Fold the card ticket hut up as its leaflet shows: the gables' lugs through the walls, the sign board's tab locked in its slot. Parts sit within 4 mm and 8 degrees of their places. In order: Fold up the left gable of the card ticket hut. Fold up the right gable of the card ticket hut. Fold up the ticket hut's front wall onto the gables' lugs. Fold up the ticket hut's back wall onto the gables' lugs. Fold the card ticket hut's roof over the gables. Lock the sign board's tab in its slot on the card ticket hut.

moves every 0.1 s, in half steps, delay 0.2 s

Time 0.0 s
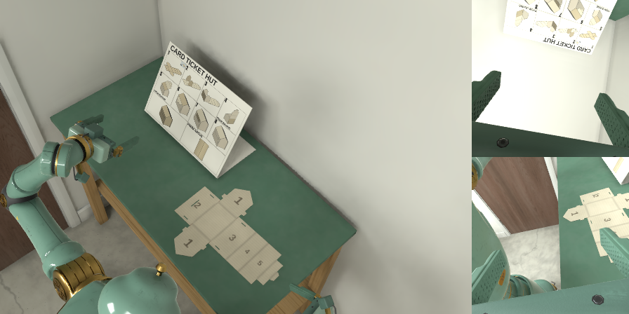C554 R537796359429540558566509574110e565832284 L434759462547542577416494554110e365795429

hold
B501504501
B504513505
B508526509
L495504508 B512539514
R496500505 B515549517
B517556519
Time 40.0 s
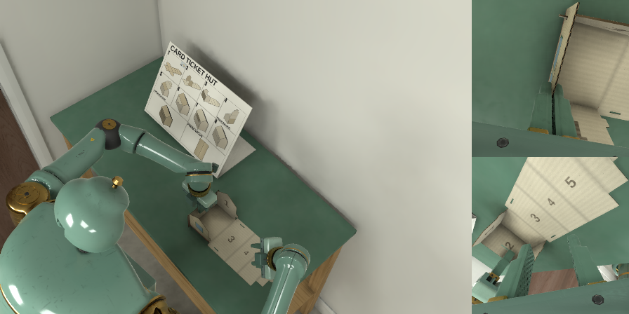C554 R530843412460579547511555417040e522841333 L485857458500600500573501432001e418791481

R539516479517468488500e509492485
R539516479515468487500e512488484
R538514477515468487500e514486485
R533518480515472487500e509492492
R528524484513476490500e502498494
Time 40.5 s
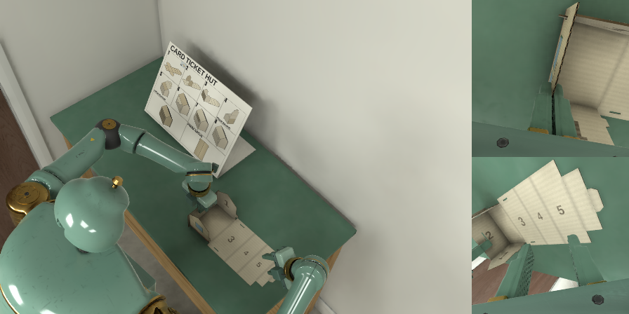C554 R540847406455577545541563434040e525838330 L485857458500600501573501432001e418791481

R515536494508484493500e496506499
R503542500505490496500e485514506
R495538504
R496524505
R496512505
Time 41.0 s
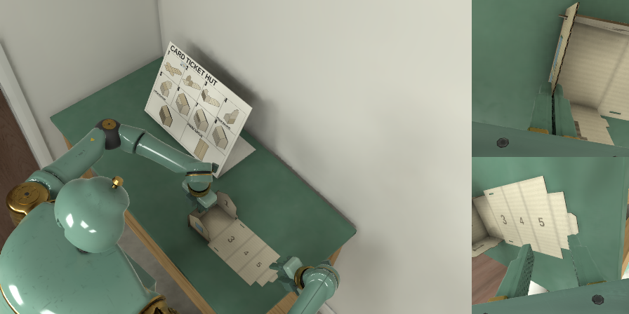C554 R545856404453576544555565447040e523840330 L485857458500600501573501432001e418791481

R497504500
hold
hold
hold
Re516484479
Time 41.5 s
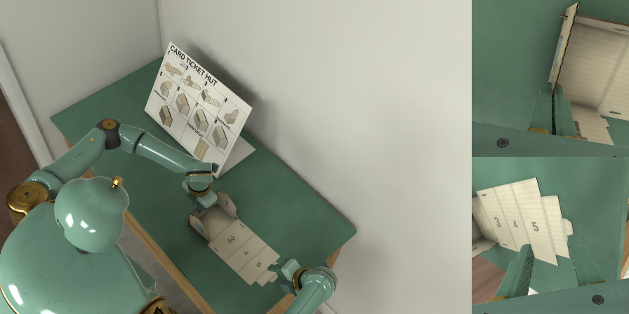C554 R544859404453576544555565447040e522841331 L485857458500600501573501432001e418791481

Re532468459
Re540456452
Re541450453
Re540444458
R501498498e539440462
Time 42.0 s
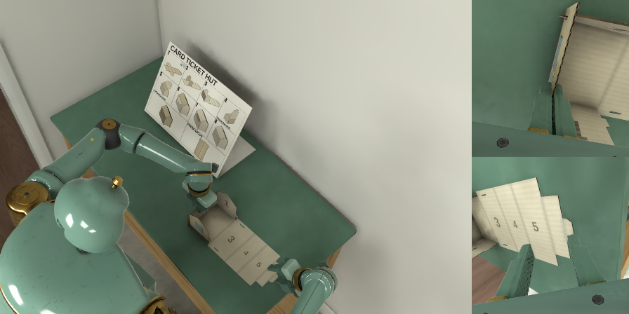C554 R544859405453577544555564447040e530833322 L485857458500600501573501432001e418791481

Re537438468
Re534438473
Re530440480
R501498498500502500500e528440484
Re524442488
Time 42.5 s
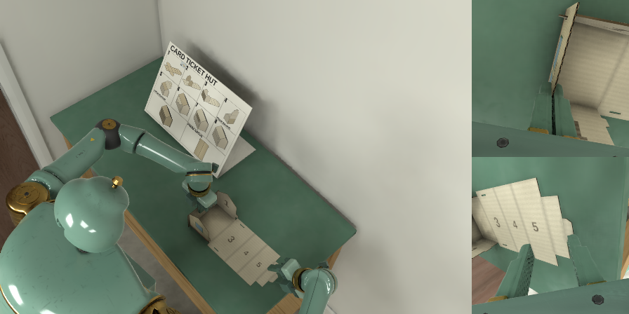C554 R544858405453576544555565447040e539818315 L485857458500600501573501432001e418791481

Re521446493
R501498498
hold
hold
R500500500
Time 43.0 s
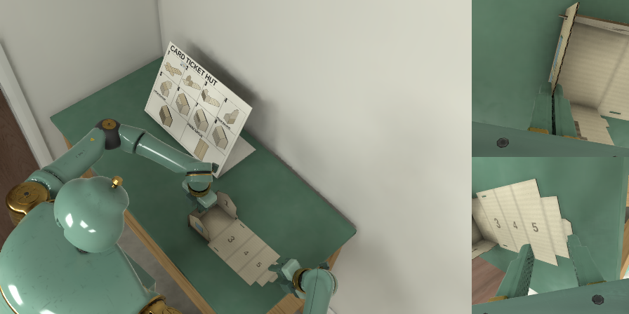C554 R544858405453576544555564447040e543808313 L485857458500600501573501432001e418791481

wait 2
R498504499
R498508499
R498510499
R498510499e501496498
R498510499
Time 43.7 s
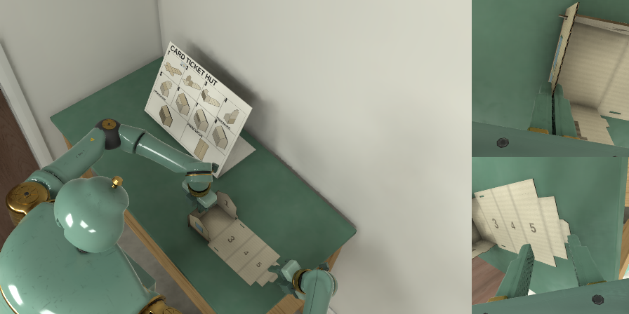C554 R544860404453576544555565447040e543808313 L485857458500600501573501432001e418791481

R500510500501502498500
R498510499
R498510499
R498510499
R498510499
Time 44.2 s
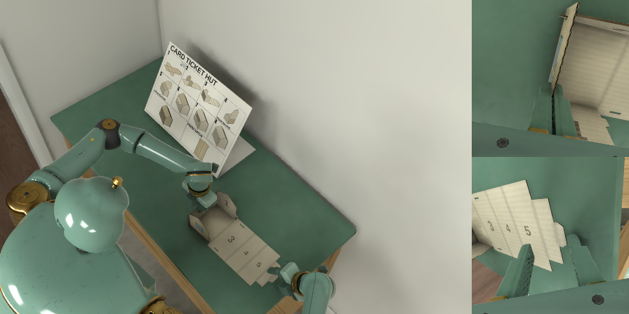C554 R544863404454576545555564447040e542809313 L485857458500600501573501432001e418791481

R500500500 L500500500500500500500
hold
hold
hold
hold
hold
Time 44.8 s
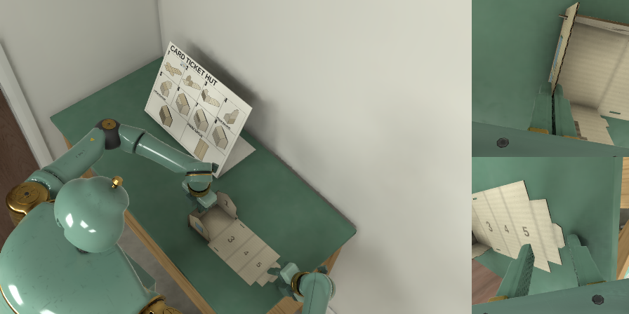C554 R544863404454576545555564447040e542809313 L485857458500600501573500432001e418791481

R500498500 L499498502498500499500
R497498500 L497498500495500496500
R497496500 L496498502493500492500
R497496500 L496496502492500491500
R496494502 L496496502493500492500
R494496505 L497498500494500495500
R490498510
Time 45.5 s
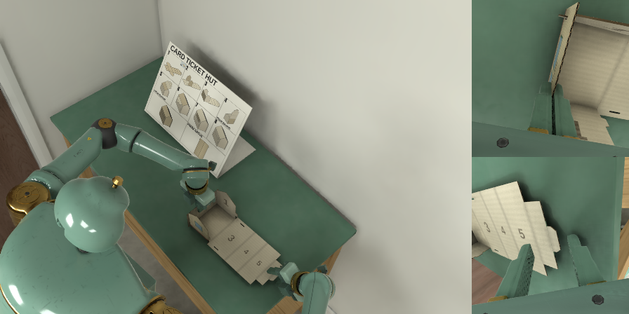C554 R543863404454576545555564447040e542809313 L484856459505600496573493432001e413793483

R486500512498500499485
R487500510
R491502508
R496504502498500499500
R500506497495500496500
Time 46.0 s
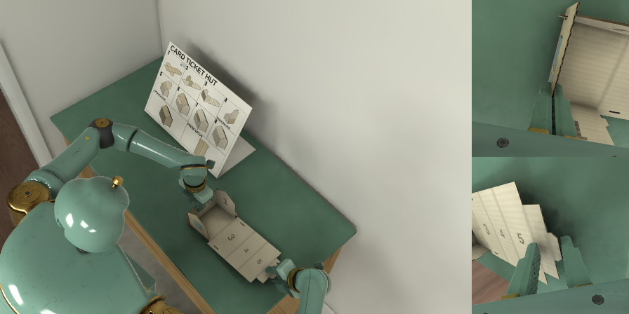C554 R541862407454577544555564446025e543809314 L484856459507600494573491432001e412794483

R502506497493500492500
R502504497489500489500
R500504497483500482500 L500500500502500501500
R497504500477500477500 L501500498503500502500
R497506500476500476500 L501500498505500504500
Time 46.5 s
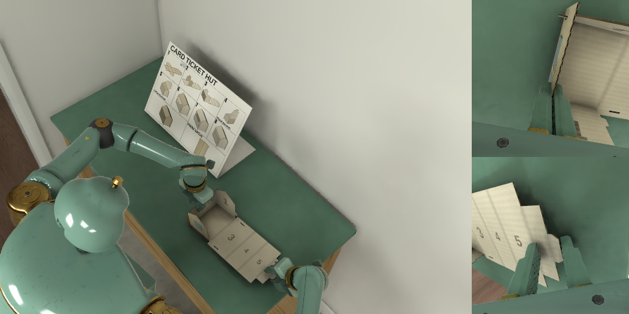C554 R541864407460583539559556442025e543809316 L484856459506600494573491432001e413793483

R496506502474498475500 L502500497505500504500
R496506502475498473500 L501500496503500502500
R498506503475500473500 L501500496503500502500
R496506502476500476500 L502498497503500502500
R497506500476500476500 L502500497502500501500
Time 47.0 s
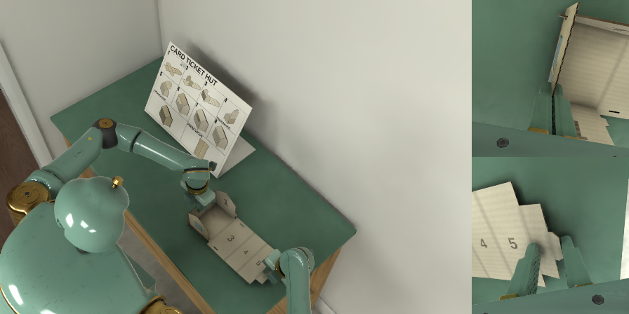C554 R541866407481596519569527433026e545807325 L484857459502600499573497432001e416792482

R496506502479498478500 L502500497502500501500
R496504502480498480500
R496500502479500481500 L501500496500500500500
R496498502478500480500
R495496504479500478500
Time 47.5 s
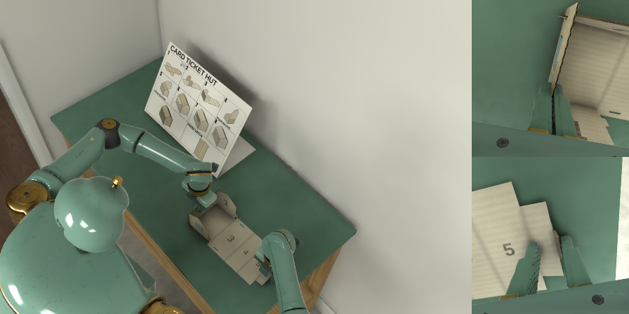C554 R541867407501600499571498430025e546807337 L485857459500600501573501432001e418791481

R495494504480500480500
R494496505487498487500 L500500500
R491500505497498498500
R489502507507500508500
R488504509512500514500
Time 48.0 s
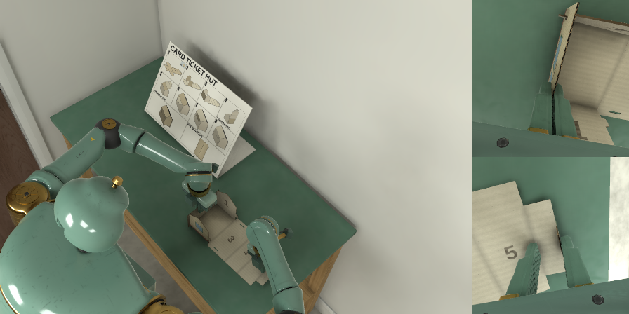C554 R540866408517597484570477432025e546805346 L485857458500600501573501432001e418791481

R488504509513500515500
R491504505513500515500
R496504502511500511500
R498504499508500506500
hold
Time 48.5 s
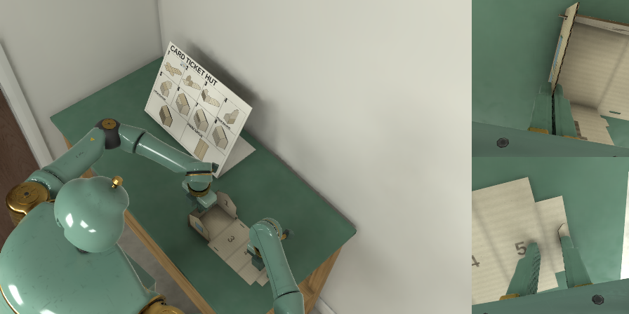C554 R538867410506600494571491430025e546807341 L485857458500600501573501432001e418791481

hold
hold
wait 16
R501498498499500502500
R502494497
R505486494502500501500
